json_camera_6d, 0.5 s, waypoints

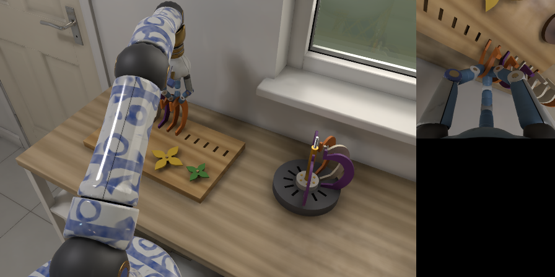R -88 -119 1119, 3 73 69, -85 -34 40, 1, tips 0 -10 146, 4 6 144, -4 6 144. Base. Camera 816, -2 -73 -68
{"arm": {"position": [-0.088, -0.119, 1.119], "rotation": [-0.529, 0.596, -0.605, -0.848, -0.343, 0.404], "gripper": 0.001, "thumb": [0.000, -0.010, 0.146], "index": [0.004, 0.006, 0.144], "middle": [-0.004, 0.006, 0.144]}, "base": [0.000, 0.000, 0.000]}

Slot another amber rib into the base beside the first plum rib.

{"arm": {"position": [-0.056, -0.134, 1.067], "rotation": [-0.661, 0.533, -0.529, -0.750, -0.434, 0.499], "gripper": 0.014, "thumb": [0.000, 0.011, 0.133], "index": [-0.015, -0.008, 0.127], "middle": [0.014, -0.008, 0.128]}, "base": [0.000, 0.000, 0.000]}
